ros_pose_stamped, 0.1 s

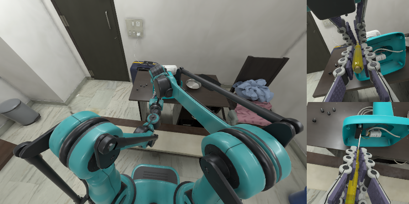R 644 22 249, 60 -2 -80, -4 -100 0, 6. L 596 24 242, 100 -3 -7, -3 -100 -1, 15. Camera 51 7 766, 64 6 -77, 9 -100 0
right_pose: {position: {x: 0.6442, y: 0.0221, z: 0.2494}, orientation: {x: 0.949, y: -0.021, z: 0.315, w: 0.005}}
right_gripper: {position: 0.0060}
left_pose: {position: {x: 0.5959, y: 0.0236, z: 0.2418}, orientation: {x: 0.730, y: -0.015, z: 0.683, w: 0.008}}
left_gripper: {position: 0.0147}

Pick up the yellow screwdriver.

right_pose: {position: {x: 0.6440, y: 0.0221, z: 0.2495}, orientation: {x: 0.949, y: -0.021, z: 0.315, w: 0.005}}
right_gripper: {position: 0.0000}
left_pose: {position: {x: 0.5958, y: 0.0237, z: 0.2417}, orientation: {x: 0.730, y: -0.014, z: 0.683, w: 0.008}}
left_gripper: {position: 0.0000}
